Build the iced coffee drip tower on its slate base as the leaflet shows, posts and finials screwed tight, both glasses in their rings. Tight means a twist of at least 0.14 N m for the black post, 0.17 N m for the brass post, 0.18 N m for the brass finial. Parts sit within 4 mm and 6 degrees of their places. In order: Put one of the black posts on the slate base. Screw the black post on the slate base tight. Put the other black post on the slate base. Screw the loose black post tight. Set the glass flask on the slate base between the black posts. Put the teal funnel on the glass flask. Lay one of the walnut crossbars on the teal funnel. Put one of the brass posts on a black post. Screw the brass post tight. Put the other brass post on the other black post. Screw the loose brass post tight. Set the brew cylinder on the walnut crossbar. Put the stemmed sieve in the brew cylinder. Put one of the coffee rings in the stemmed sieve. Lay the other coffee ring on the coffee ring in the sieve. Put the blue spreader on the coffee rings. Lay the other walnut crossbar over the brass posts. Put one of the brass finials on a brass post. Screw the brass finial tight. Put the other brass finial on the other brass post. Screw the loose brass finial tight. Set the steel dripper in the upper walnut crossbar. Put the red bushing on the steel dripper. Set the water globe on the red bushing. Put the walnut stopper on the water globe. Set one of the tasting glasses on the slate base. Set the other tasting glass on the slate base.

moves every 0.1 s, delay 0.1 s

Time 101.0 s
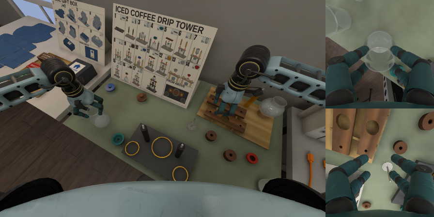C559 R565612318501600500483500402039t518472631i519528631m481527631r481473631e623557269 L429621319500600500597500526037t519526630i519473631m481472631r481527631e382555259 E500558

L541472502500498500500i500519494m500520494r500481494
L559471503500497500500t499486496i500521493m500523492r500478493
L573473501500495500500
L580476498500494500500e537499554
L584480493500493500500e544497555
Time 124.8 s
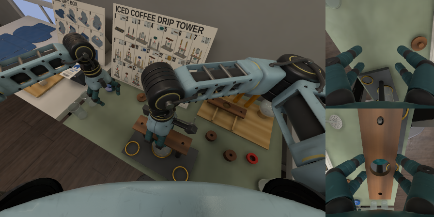C559 R504601286499600500456499410050t519468631i519534631m481534631r481467631e578557301 L445612332500600500571500571062t519539631i519461631m481461631r481539631e392556277 E500558

R501505499
R501505499
R501506499
R501507499
R501507499
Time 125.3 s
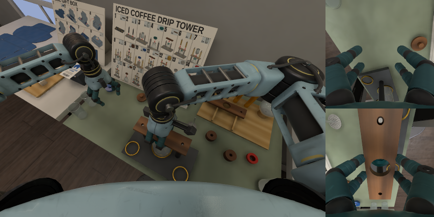C559 R504603286499600500456499410050t519468631i519534631m481534631r481467631e579558301 L445612332500600500571500571062t519539631i519461631m481461631r481539631e392556277 E500558

R501507499
R501507499
R501507499
R501506499
R500505499
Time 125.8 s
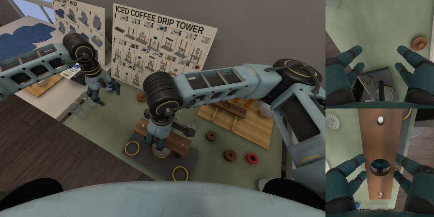C559 R504606286499600500456499410050t519468631i519534631m481534631r481467631e579559301 L445612332500600500571500571062t519539631i519461631m481461631r481539631e392556277 E500558

hold
hold
R501499499
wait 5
R501500499t500509498i501486497m501488498r501512497
Rt500503500i500496500m500496500r500504500
Rt500499500i500501500m500501500r500499500
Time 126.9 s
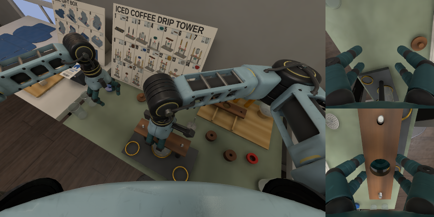C559 R504607286499600500456499410052t519467631i519535631m481535631r481467631e579559301 L445612332500600500571500571062t519539631i519461631m481461631r481539631e392556277 E500558

Rt500497500i500503500m500503500r500497500
Rt500494500i500505500m500505500r500494500
Rt500492500i500507500m500507500r500492500
Rt500494500i500504500m500504500r500494500
Rr500497500
hold
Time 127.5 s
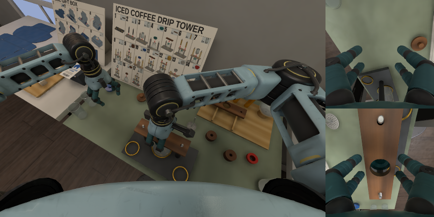C559 R504607286499600500456499410067t519459631i519541631m481541631r481459631e579559301 L445612332500600500571500571062t519539631i519461631m481461631r481539631e392556277 E500558

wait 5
R501491499t500498500i500502500m500503500r500497500
R503482499500499500500
R508474502500491500500m500502500
R517470506500481500500
R534472514500469500500e535484491
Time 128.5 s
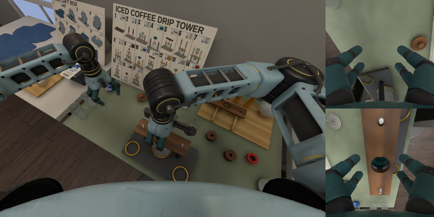C559 R505603286499600500457499410070t519457631i519543631m481543631r481457631e579558301 L445612332500600500571500571062t519539631i519461631m481461631r481539631e392556277 E500558

R552476522500460500500e555480481
R567483529500454500500e569485470
R577489533500451500500e573491459
R581496535501449499500
R583500536501449499500
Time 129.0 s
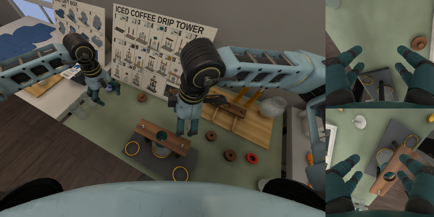C559 R527594296498600499516499401070t519457631i519543631m481543631r481456631e606552289 L445612332500600500571500571062t519539631i519461631m481461631r481539631e392555277 E500558

R583504536501448499500
R583507535501447499500
R583509535501446499500
R583511535501445499500
R583512535501444499500
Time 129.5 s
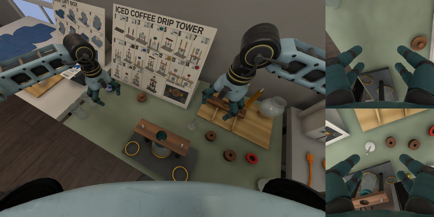C559 R560596311499600499578501437070t519457631i519543631m481543631r481456631e624553268 L445612332500600500571500571062t519539631i519461631m481461631r481539631e392556277 E500558

R583512535501444499500
R583512536502445499500
R583512536502445499500
R583511535502445499500
R581510534502446499500
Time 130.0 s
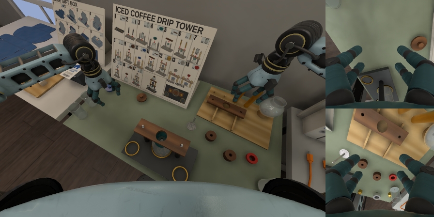C559 R592601326499600499600501509070t519457631i519543631m481543631r481456631e628553259 L445612332500600500571500571062t519539631i519461631m481461631r481539631e392556277 E500558

R574508531502450499500
R565507528502455499500
R550505521501463498500
R536504515501472498500
R521502508501482498500
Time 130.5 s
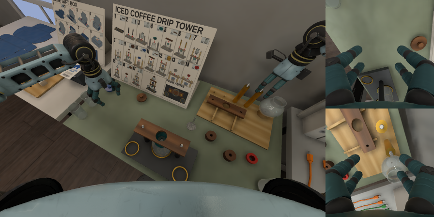C559 R618603338498600500574501567070t519457631i519543631m481543631r481456631e626554262 L445612332500600500571500571062t519539631i519461631m481461631r481539631e392556277 E500558

hold
hold
hold
hold
hold
